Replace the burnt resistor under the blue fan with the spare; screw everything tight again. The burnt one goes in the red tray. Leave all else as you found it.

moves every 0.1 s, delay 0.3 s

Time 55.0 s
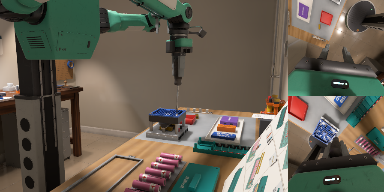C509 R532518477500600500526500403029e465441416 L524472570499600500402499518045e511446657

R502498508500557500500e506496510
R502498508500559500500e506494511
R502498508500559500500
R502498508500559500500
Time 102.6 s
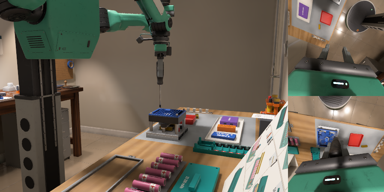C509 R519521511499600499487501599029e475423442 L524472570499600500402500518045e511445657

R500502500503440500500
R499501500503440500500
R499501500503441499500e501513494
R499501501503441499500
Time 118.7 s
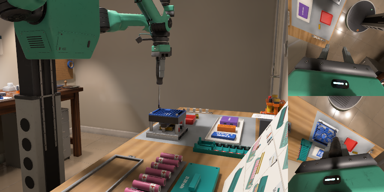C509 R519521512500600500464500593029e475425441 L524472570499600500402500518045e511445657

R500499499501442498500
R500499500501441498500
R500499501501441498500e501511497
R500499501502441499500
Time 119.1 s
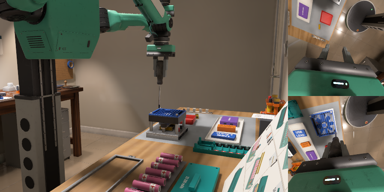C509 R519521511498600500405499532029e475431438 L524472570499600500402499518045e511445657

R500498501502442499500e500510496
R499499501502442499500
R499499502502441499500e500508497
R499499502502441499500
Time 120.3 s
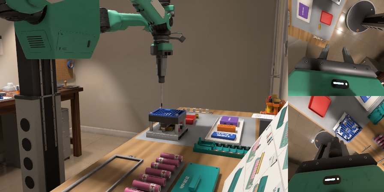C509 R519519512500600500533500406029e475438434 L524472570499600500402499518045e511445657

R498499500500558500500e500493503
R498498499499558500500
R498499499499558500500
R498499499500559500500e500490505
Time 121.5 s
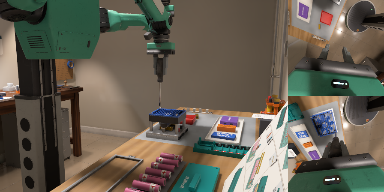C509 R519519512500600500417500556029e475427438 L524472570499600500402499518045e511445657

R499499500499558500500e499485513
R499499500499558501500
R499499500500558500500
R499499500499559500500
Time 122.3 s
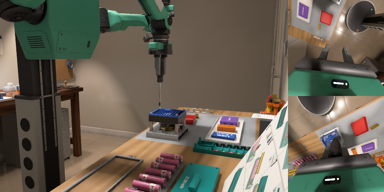C509 R519519512500600500571500570029e473413449 L524472570499600500402499518045e511445657

hold
hold
R498502499
R498505500500496500500
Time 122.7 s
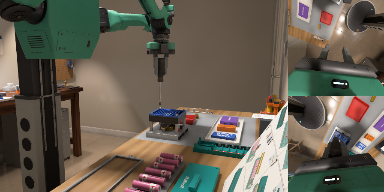C509 R519519512500600500597500525029e473409453 L524472570499600500402500518045e511445657

R498505500500476500500
R499502500501453500500
R499500499501443499500
R498499498501442499500
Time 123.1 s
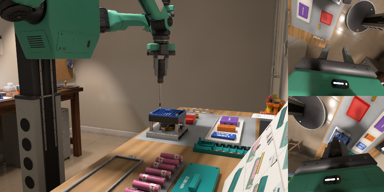C509 R519521512500600500595500531029e474412452 L524472570499600500402499518045e511445657

R498499498501442500500
R498499499501442500500
R498499500501441499500e502516491
R498499499501442499500
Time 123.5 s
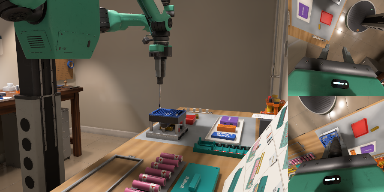C509 R519521512500600500540500592029e475420444 L524472570499600500402499518045e511445657

R499498499501442499500
R500498498501442499500e502515494
R500499499501441499500
R500499499501441499500
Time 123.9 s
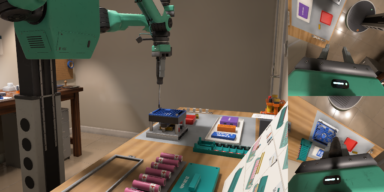C509 R519521512500600500464500593029e475425441 L524472570499600500402499518045e511445657

R500499500501441498500e501510497
R500499500501441498500
R500499500501442498500
R501499500502442498500
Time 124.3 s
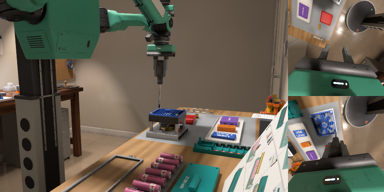C509 R519521511498600500405499532029e475431438 L524472570499600500402500518045e511445657

R501499500502441499500e500509496
R500500501503441499500
R500500502502441498500
R499500503502441499500e500508497
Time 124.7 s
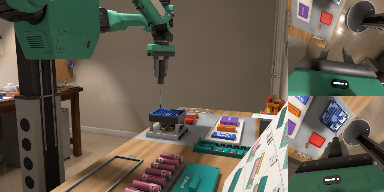C509 R519521511498600499422498438029e476436436 L524472570499600500402499518045e511445657

R498500502502442500500
R498498502502445500500
R497494500501466500500
R498490499500492500500
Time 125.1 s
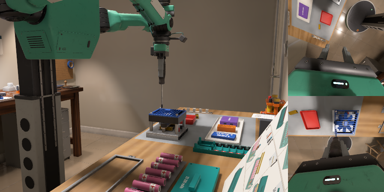C509 R520521512500600499498499400029e476439435 L524472570499600500402499518045e511445657

R498492499500521500500e500493502
R499497499500543500500e500492503
R499499499499552500500
R498499499499554501500
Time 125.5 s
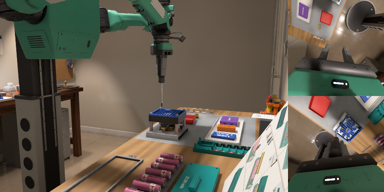C509 R520519512500600500537500407029e475439434 L524472570499600500402499518045e511445657

R498499499500554500500
R498499499500554500500
R497498499500554500500e500491504
R498499499499555500500
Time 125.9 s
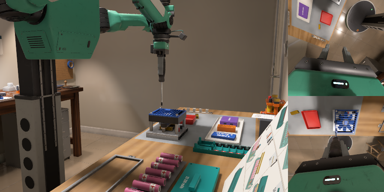C509 R520519512499600500457499410029e475435435 L524472570499600500402499518045e511445657

R498499500499555500500
R498499500500554500500
R498499499500554500500e500490506
R498499499499554500500
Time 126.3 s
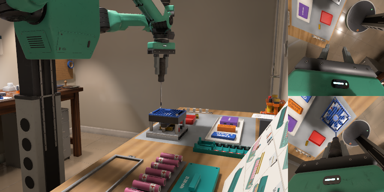C509 R519519511500600500404500470029e475431437 L524472570499600500402499518045e511445657

R498498500499555500500
R498498500499555500500
R498499500500554500500
R498499500500551500500
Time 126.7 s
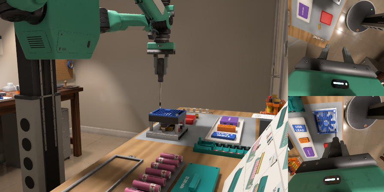C509 R519519511500600500409500540029e475427438 L524472570499600500402499518045e511445657

R498499500499532500500e501493508
R498499499499511500500
hold
hold
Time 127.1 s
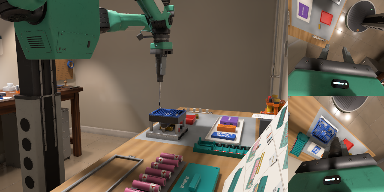C509 R519519512500600501466499594029e474423441 L524472570499600500402499518045e511445657

R498502499
R498505499500496500500
R499505499501477500500
R499503499501457500500e502513494
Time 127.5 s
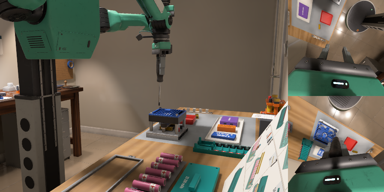C509 R519519512500600500475500597029e474422442 L524472570499600500402499518045e511445657

R499501498501448499500
R499499499501446499500
R500499499501445499500
R499499500501445499500e501511496
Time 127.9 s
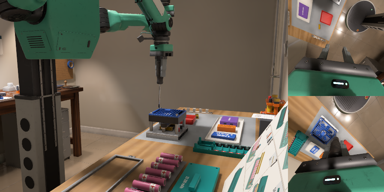C509 R519521511499600500437499578029e475426439 L524472570499600500402499518045e511445657

R499499499501445499500
R499498500501445499500
R500499500501445499500
R500499500501445499500e501508499
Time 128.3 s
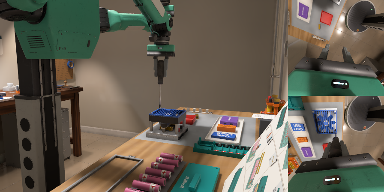C509 R519521511499600500400499506029e475431437 L524472570499600500402499518045e511445657

R500499500502445499500
R499499501502445499500
R498499501502445500500
R498498501501446500500e501506500
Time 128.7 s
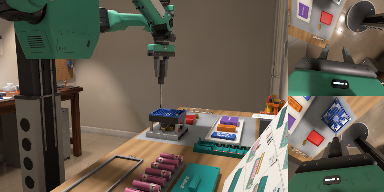C509 R520521511500600499428499430029e475435436 L524472570499600500402499518045e511445657

R498499501501446500500
R498499501501449500500
R498499501502468500500
hold
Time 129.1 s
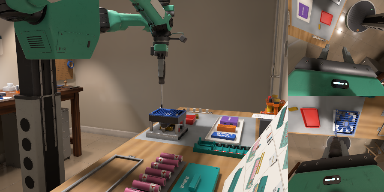C509 R520521511500600499503499400029e475438435 L524472570499600500402499518045e511445657

hold
R498499499500500501500
hold
hold
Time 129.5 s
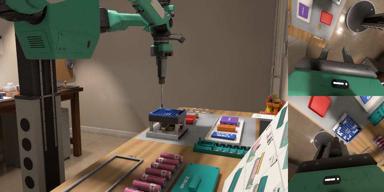C509 R520521512501600500541499409029e475439434 L524472570499600500402499518045e511445657

R498494499
R498489499500502500500
R498490499500513500500
R498495499500526500500
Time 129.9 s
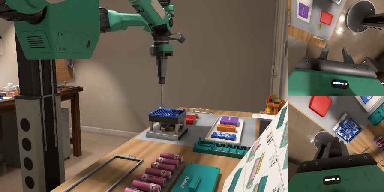C509 R520521512500600500541500409029e475440434 L524472570499600500402499518045e511445657

R499498499500537500500e501494504
R499499499500544500500
R499499499499550500500
R498498499499554500500
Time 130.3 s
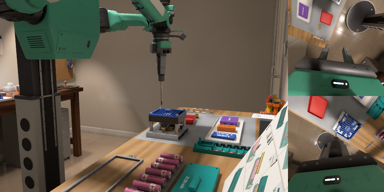C509 R519518511500600500522500402029e475438434 L524472570499600500402499518045e511445657

R498497499500556500500e500491504
R498498499500556500500
R499498500500556500500
R498498500500557500500
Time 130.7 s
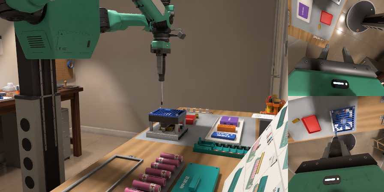C509 R520518511500600499451499413029e475434435 L524472570499600500402499518045e511445657

R498498499499556500500e500490506
R499498499499556500500
R499498499500557500500e500488508
R498498499500557500500
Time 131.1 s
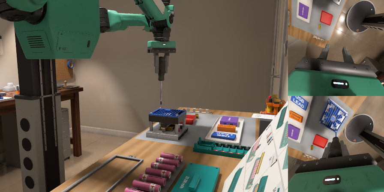C509 R519518511500600500400500490029e474429437 L524472570499600500402499518045e511445657

R498497499499556500500
R498498499499556500500
R499498499499556500500e499486510
R498498499500556500500
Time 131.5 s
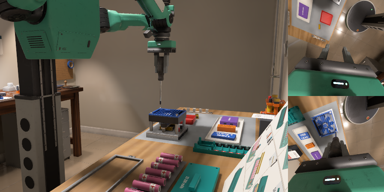C509 R520517511500600500420500561029e474424439 L524472570499600500402499518045e511445657

R498498499500553500500
R498498499499548500500
R499498499499540501500e499488513
R499498499500532500500
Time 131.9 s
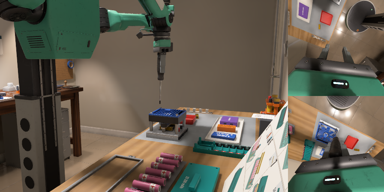C509 R520517511500600500493500600029e473418443 L524472570499600500402499518045e511445657

R499499499500519500500
hold
R498499499500501500500
hold
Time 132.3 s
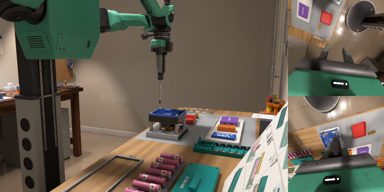C509 R520516511500600500552500585029e472412447 L524472570499600500402499518045e511445657

hold
hold
hold
R499500500500506500500
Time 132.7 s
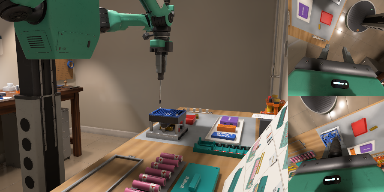C509 R520516510500600500557500582029e472411448 L524472570499600500402499518045e511445657

R499502500500513500500
R499504500500519500500
R500505499499521500500
R500504499499519500500
R499503500500515500500
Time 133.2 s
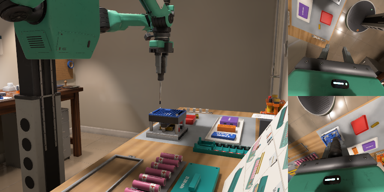C509 R520517511500600500567500574029e472411449 L524472570499600500402499518045e511445657

R498503500500509499500
R498504499500499499500
R498504499500477500500
R499503500501456500500
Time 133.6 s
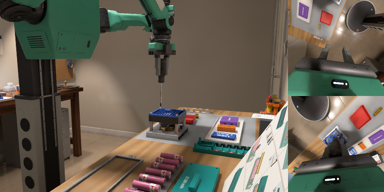C509 R520520511500600500584500554029e473410452 L524472570499600500402499518045e511445657

R499501500501447500500
R499501500501445500500
R498500500501445500500
R498500499501445500500e503517490
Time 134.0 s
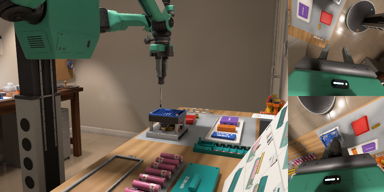C509 R520521511500600500553500585029e474414449 L524472570499600500402500518045e511445657

R498500499501445500500
R498500499500445500500
R498500499500446500500
R498500498500446500500
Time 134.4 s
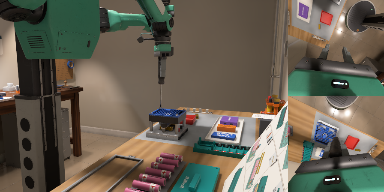C509 R520521511500600501474499597029e475421443 L524472570499600500402499518045e511445657

R498500498500445499500e502512497
R498500498499445499500
R498500498499445499500
R499500498499445499500
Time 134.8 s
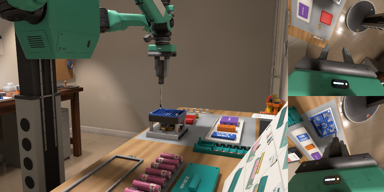C509 R520521512499600502407499537029e475429438 L524472570499600500402499518045e511445657

R499500498499446498500e502509500
R499500497499445498500
R500500497500445498500
R500500498500445498500e501506500
